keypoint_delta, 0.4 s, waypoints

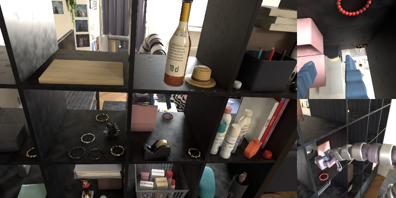R 151 547 867, 16 53 -84, 98 2 20, 75. Camera 660, 5 51 86, 100 -9 0

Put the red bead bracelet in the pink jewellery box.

R530536534544562539536549591
